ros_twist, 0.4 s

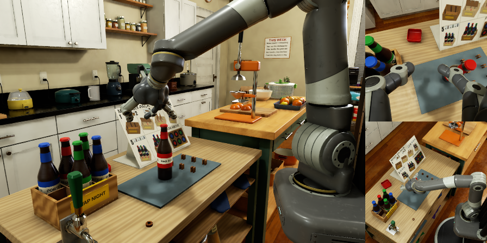R 617 -111 293, 53 -47 -71, -66 -75 0, 44, tips 0 -34 175, 30 125 157, 0 33 178, -30 125 157. Base. Camera 279 697 475, 22 -95 -23, -98 -22 -1

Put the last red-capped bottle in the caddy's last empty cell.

twist: {linear: {x: -0.143, y: -0.185, z: -0.017}, angular: {x: 0.00, y: 0.00, z: 0.00}}
gripper: {position: 0.044}
thumb: {thumb_x: 0.000, thumb_y: 0.000, thumb_z: 0.000}
index: {index_x: 0.000, index_y: 0.000, index_z: 0.000}
middle: {middle_x: 0.000, middle_y: 0.000, middle_z: 0.000}
ring: {ring_x: 0.000, ring_y: 0.000, ring_z: 0.000}
cmd_vel: {linear: {x: 0.000, y: 0.000}, angular: {z: 0.000}}
